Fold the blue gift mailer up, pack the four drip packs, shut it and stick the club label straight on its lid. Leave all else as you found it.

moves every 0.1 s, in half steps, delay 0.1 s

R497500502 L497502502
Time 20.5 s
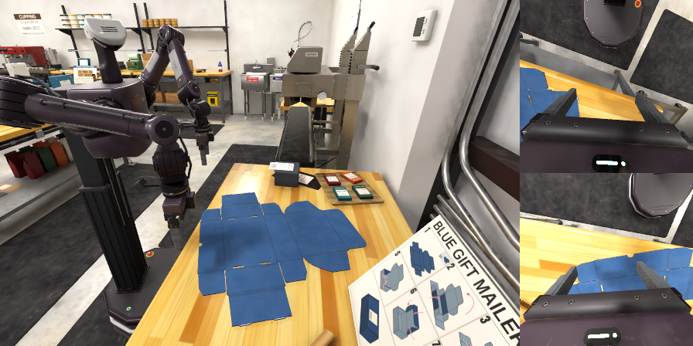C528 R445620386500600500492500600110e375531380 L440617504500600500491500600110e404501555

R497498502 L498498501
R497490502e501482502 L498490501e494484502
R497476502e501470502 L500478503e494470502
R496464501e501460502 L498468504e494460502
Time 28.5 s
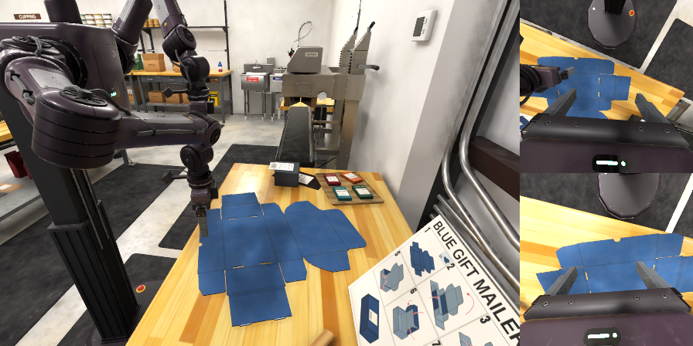C528 R459621395500600500486500599110e436530330 L454573442500600500487500599110e416456492

B505449505
B505453504
B505457504
B504460504
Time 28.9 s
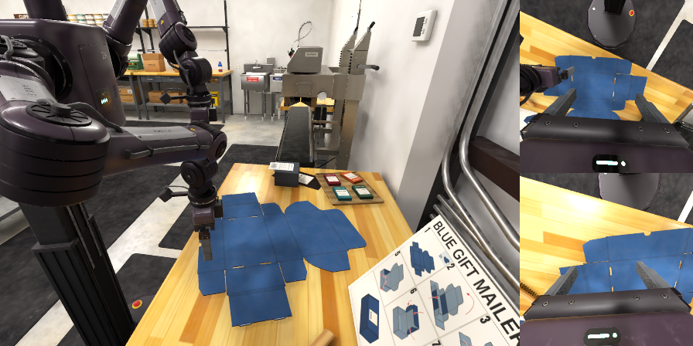C528 R465621374500600500485500599110e443530309 L459573421500600500486500599110e420456470

B504465503
B503471502
B502477502
B502483502
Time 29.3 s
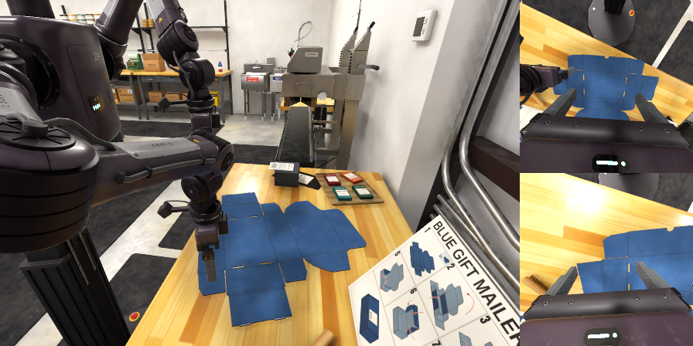C528 R470621360500600500484500599110e448530295 L463573407500600500485500599110e424456456

B501490501
B501496500
hold
hold
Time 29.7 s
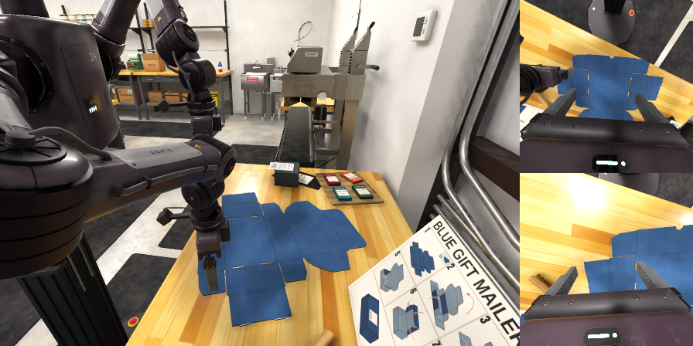C528 R471621355500600500484500599110e450530290 L464573402500600500485500599110e425456451

hold
hold
E501500
E516501
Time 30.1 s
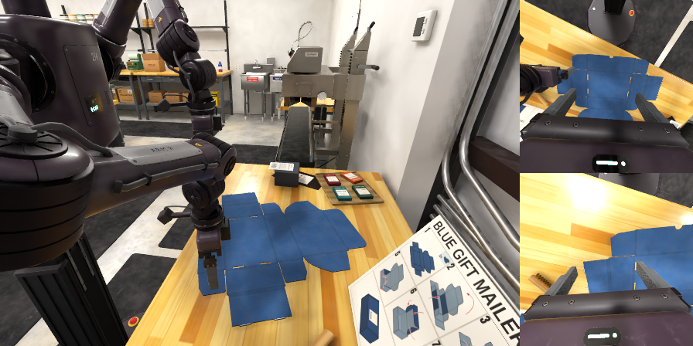C528 R471621356500600500484500599110e449530290 L464573403500600500485500599110e425456451

E545503
E579506
E605508
E615508
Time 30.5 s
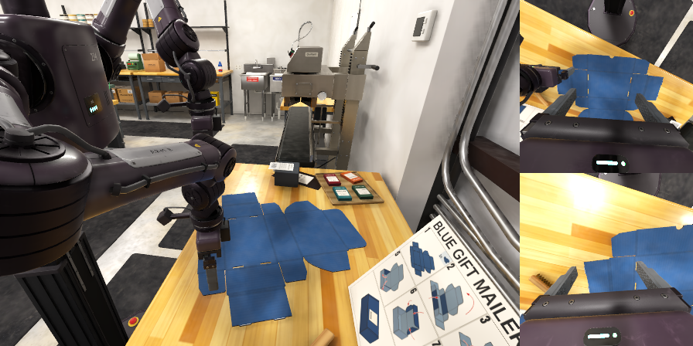C528 R471621355500600500484500599110e449530290 L464573402500600500485500599110e425456451

E607508
E580506
E546503
hold
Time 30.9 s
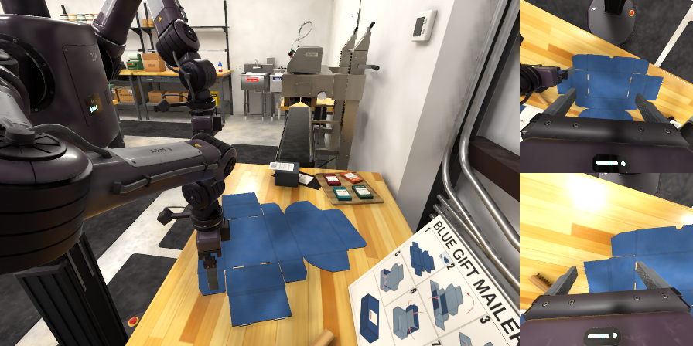C528 R471621355500600500484500599110e449530290 L464573402500600500485500599110e425456451

hold
hold
hold
hold
hold
